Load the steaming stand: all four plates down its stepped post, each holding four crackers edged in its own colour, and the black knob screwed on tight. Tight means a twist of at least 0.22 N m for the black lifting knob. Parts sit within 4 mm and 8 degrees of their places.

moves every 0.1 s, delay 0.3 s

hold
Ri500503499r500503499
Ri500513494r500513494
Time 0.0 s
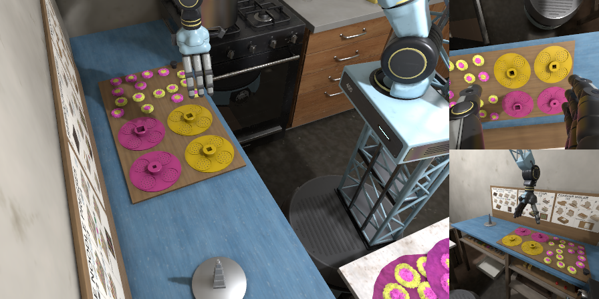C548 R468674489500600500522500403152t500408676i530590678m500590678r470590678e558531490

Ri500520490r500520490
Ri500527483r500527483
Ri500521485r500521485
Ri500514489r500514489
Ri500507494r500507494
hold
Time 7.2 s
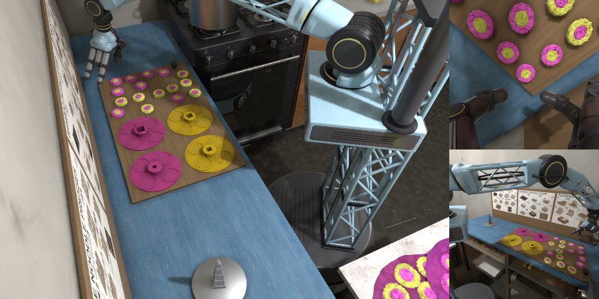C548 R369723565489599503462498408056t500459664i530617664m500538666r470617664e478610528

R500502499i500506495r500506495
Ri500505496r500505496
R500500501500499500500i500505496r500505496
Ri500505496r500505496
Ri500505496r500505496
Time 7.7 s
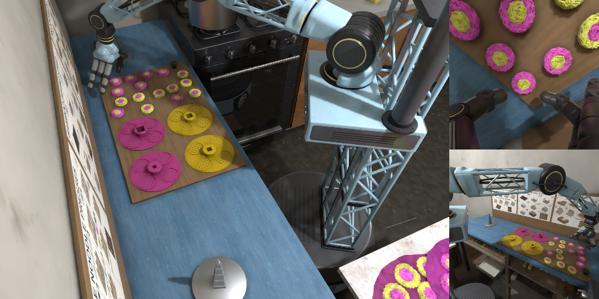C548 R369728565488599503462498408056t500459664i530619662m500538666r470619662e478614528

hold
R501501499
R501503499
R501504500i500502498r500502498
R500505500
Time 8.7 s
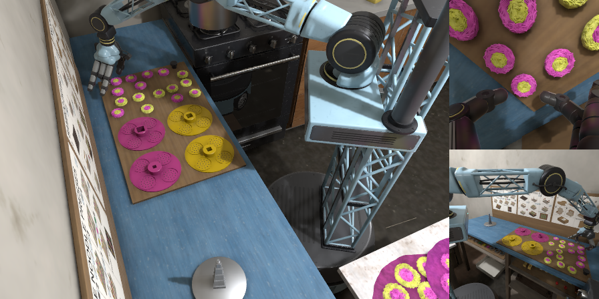C548 R369731565488599503462498407056t500459664i530623659m500538666r470623659e477615528

R500505500
R500504500
R500504500
R500504500
R500504500
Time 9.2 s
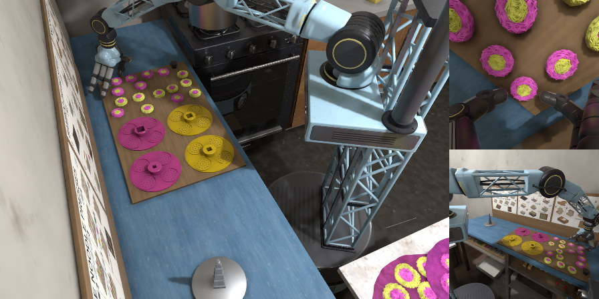C548 R369734565488599503462498408056t500459664i530622659m500538666r470622659e477617528

R500500500
R500499499
hold
hold
hold
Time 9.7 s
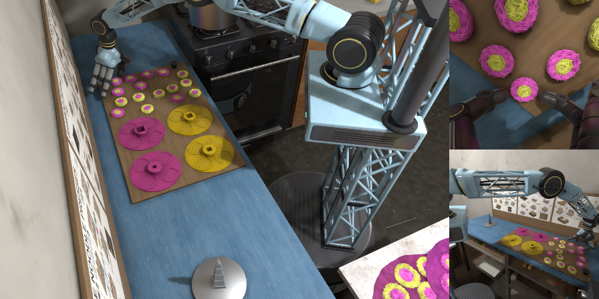C548 R369734565488599503462498408056t500459664i530622659m500538666r470622659e477618528

hold
R503502499
R505504499t500502497i500502498m500498497r500502498
R504506499t500505494m500495494
R501507499
R500507499i500503497m500496497r500503497
R500507499500500501500t500500502m500500501
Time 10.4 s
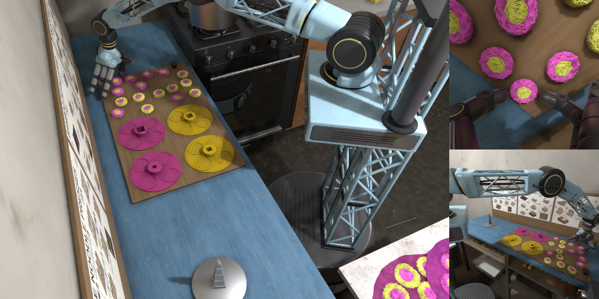C548 R370735564488599503462498408051t500461661i530622660m500536663r470622660e477616529

Rt500498505i500501499m500499500r500501499
Ri500499500r500499500
R500504500t500500502i500499501m500497498r500499501
R500503500i500499501
R500498500t500501501m500497499r500501499
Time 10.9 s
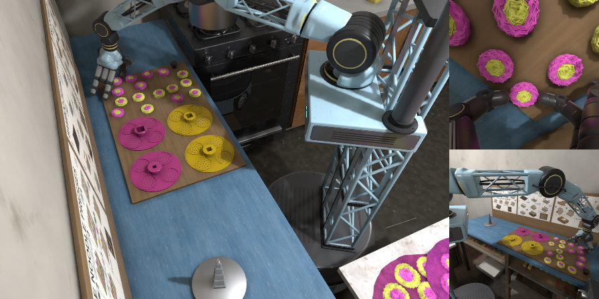C548 R370736564487599503462498408049t500463659i530620661m500534661r470620661e477617529

R501491499t500502500
R503479496500501500500t500502499
R507470490500502500500r500498501
R516474476499507499500
R525483463498512498500r500496503
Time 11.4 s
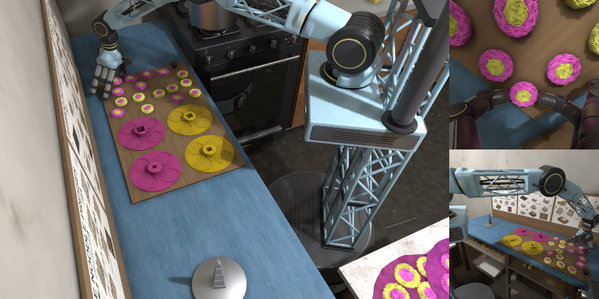C548 R371732564488599503461498408048t500462660i530619662m500533660r470618663e478612529

R530492456498516498500
R531496454498518498500
R531499454498519497500
R530500455498519497500
R530500455497518497500
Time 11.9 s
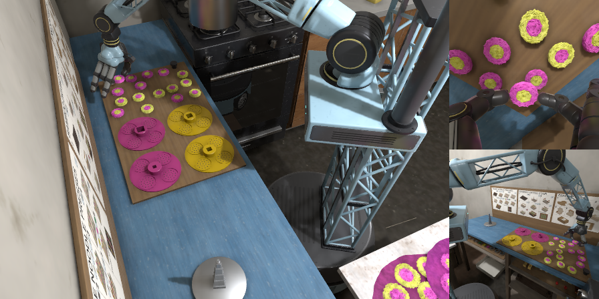C548 R383724545490599504442497419048t500463659i530619662m500534660r470614666e481588520

R531500455497518498500
R531499455497518498500
R531499455497518498500
R530501456497518498500
R529503457497518498500
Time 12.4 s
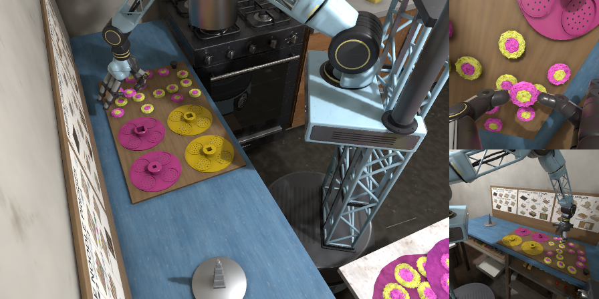C548 R399724522494600502418496443048t500463659i530619662m500534660r470613666e483573505

R526504462498514499500
R522504468499509499500
R516505478499505499500
R510505486
R504504494
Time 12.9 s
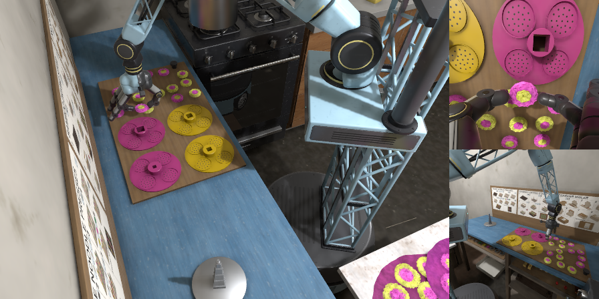C548 R412725503495600500406495467048t500463659i530619662m500534660r470613666e485564492

R501501498
hold
hold
R501503499
R503508499
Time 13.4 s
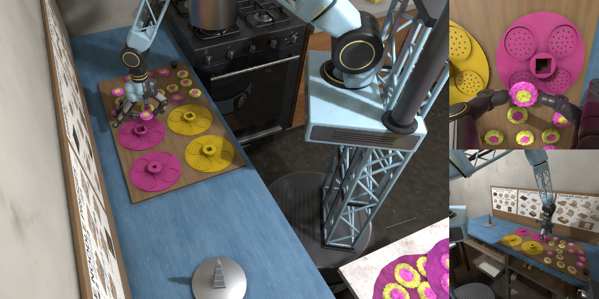C548 R416727497496600499405496470048t500463659i530619662m500534660r470613666e485563490

R503513499
R502515499499500499500
R501513499
R500509500m500498500
Rt500501500m500499500
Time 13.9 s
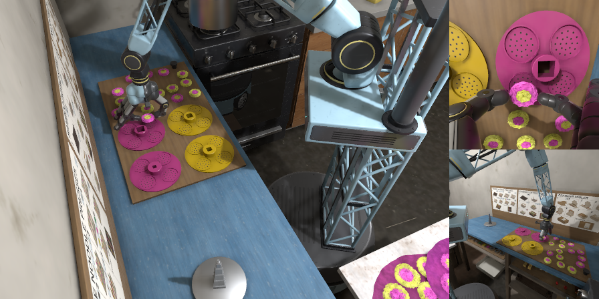C548 R417732497496600499405496470048t500463659i530619662m500534660r470613666e483566490

Rt500500501m500501500
Rt500499502
R500499500t500498502m500501500
R500498500t500498503m500501502
Rt500497504m500503504
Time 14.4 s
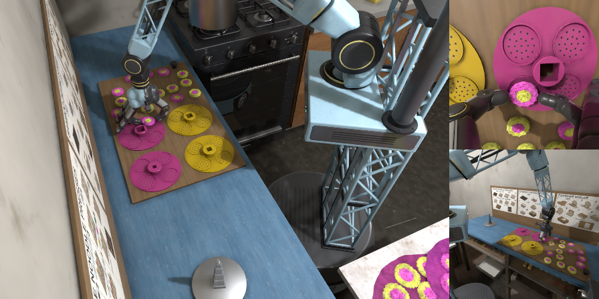C548 R417734497497600498405496470050t500462660i530619662m500535661r470613666e482568491

R501499500i500501499m500503505r500502499
Rt500499500i500503497r500506495
Rt500500499i500504496r500507494
Rt500501498
R500499500r500505496
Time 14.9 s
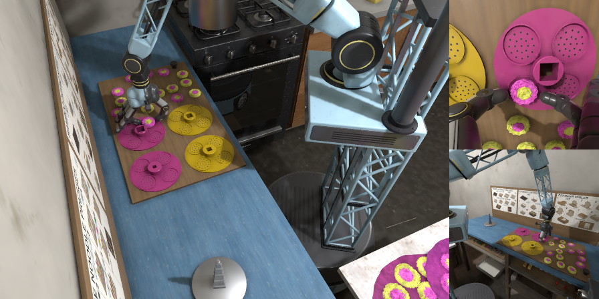C548 R417733497497600498405496470056t500460664i530618663m500539666r470616664e482567491

R500492500t500499500
R499484503500501500500r500505496
R497479517500502500500t500499501i500508493r500505496
R494479533500505500500r500504496
R492486547500511500500i500505496
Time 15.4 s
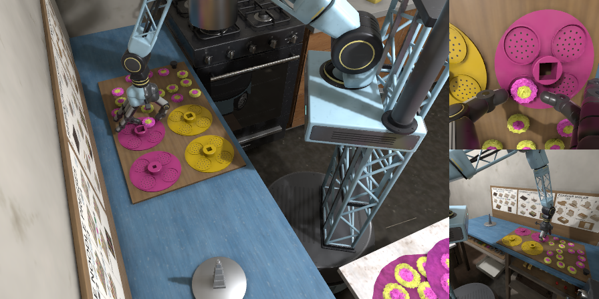C548 R417729498497600498405496470056t500460663i530618663m500539666r470620661e484565491

R491494554500516500500i500504496r500504496
R490499556500519500500i500502498
R489500556500520500500r500505496
R490500556501521500500r500505496
R490500555501520500500
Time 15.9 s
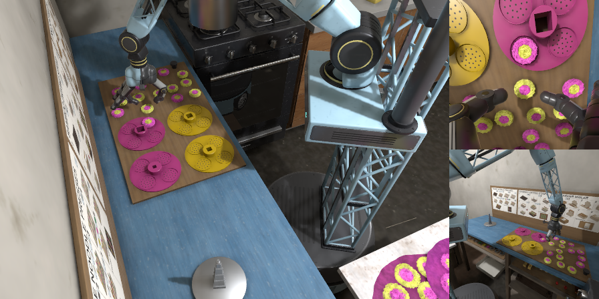C548 R413724520496600499400496491056t500459664i530624657m500539666r470621661e486566501

R490500556500520500500r500501499
R490500556500520500500r500501499
R491501556501520500500
R490502554501519500500
R490502552500517500500
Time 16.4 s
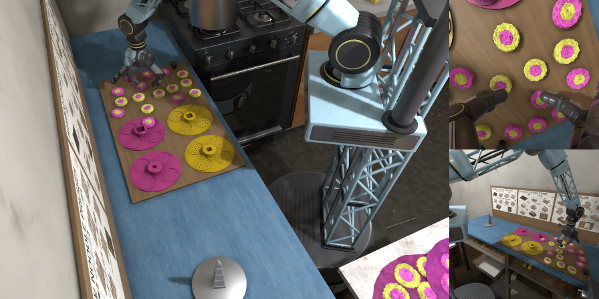C548 R407724553498600500405498532056t500459664i530625657m500539666r470623658e484575511

R492504547500514500500
R494505535501508500500
R496505522501504501500
R498503510
hold
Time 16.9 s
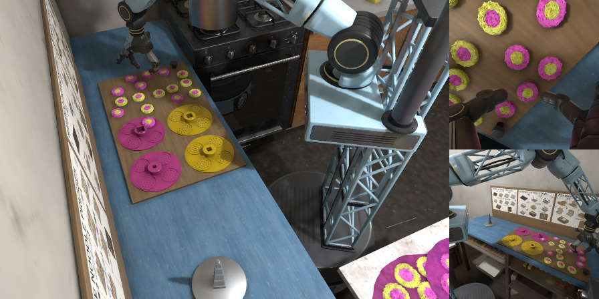C548 R403726576499600501415498553056t500459664i530625657m500539666r470623658e482589521

R500500500
hold
hold
R502503500
R504508499
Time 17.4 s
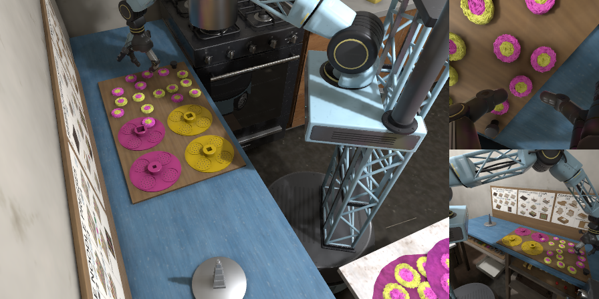C548 R403727577498600502416497554056t500459664i530625657m500539666r470623658e482590522

R504514499500500499500
R502518500
R500516500
R501512500500499500500
R500505500
hold
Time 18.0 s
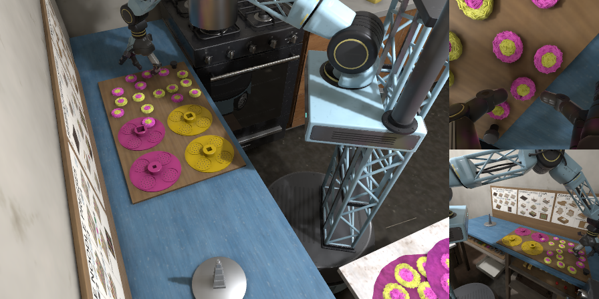C548 R404733577499600502416498554056t500459664i530625657m500539666r470623658e480595523

hold
R500504500t500503495m500496495
R500507500t500505494m500495494
R500508500m500495495
R500506500m500496498
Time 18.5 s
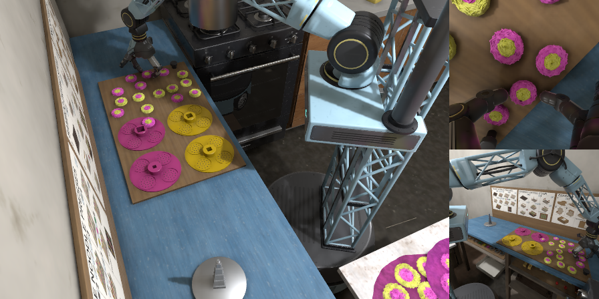C548 R404735577499600501415498553054t500460662i530625657m500537665r470623658e480596524

Rt500498505i500498502m500498500r500500499
Ri500495505m500499501r500498502
R500502500i500494505r500497502
R500502500t500502500m500497498r500499501
R500497500m500496498r500499500
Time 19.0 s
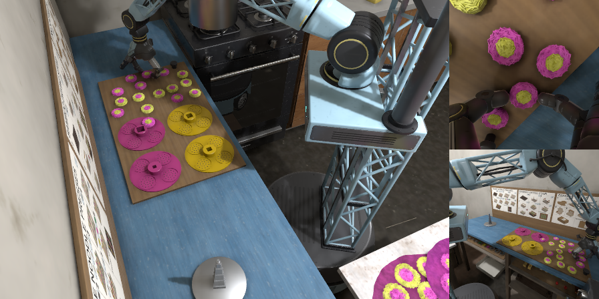C548 R404736577499600501415498553048t500462658i530624658m500534660r470621660e480596524

R500490499r500501499
R500478495
R501471487i500504497m500498499r500496503
R501474470500501500500r500496503
R501483455
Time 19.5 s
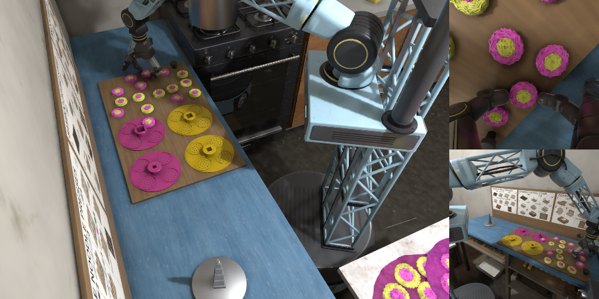C548 R404732576499600502415498553048t500463660i530614666m500533660r470618662e481593523

R500492445500501500500r500498501
R501497444500501500500
R502500444500502500500
R501500444
R501500443500501499500
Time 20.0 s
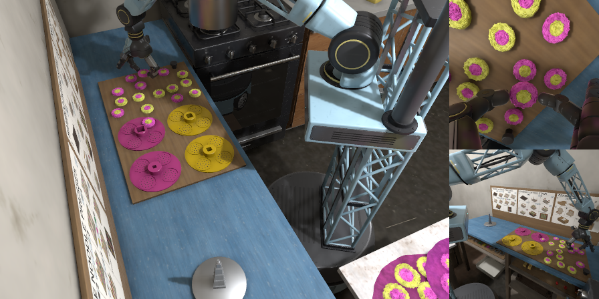C548 R404724557498600502416497555048t500463659i530618663m500534660r470613666e481579509

R501499443500501499500
R502500443500501500500
R502500444499501500500
R501500444499501500500
R501500444500502500500
